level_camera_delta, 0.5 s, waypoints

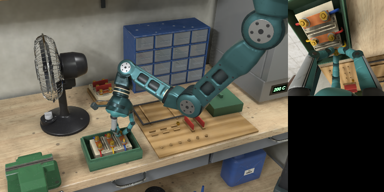R -77 760 964, 0 100 0, 41 0 91, 13, tips 0 -14 153, 13 8 153, -14 8 153. Base. Camera 833, 1 53 85, 100 -2 0

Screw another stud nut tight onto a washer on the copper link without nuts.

R500500501500581499487t500513494i485491492m515491492 B500500500
